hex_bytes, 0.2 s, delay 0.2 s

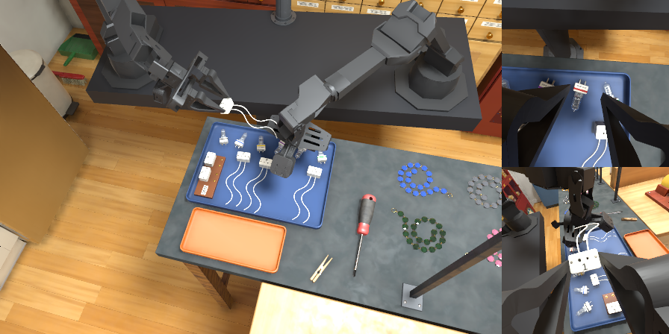R -111 667 536, 76 59 -28, -30 -7 -95, 34. L 79 826 532, 19 92 34, 89 -2 -45, 40. Camera 1746, -6 87 49, 100 7 0

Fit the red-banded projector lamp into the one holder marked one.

800800800800800800A177CA7E58C78047F282664D
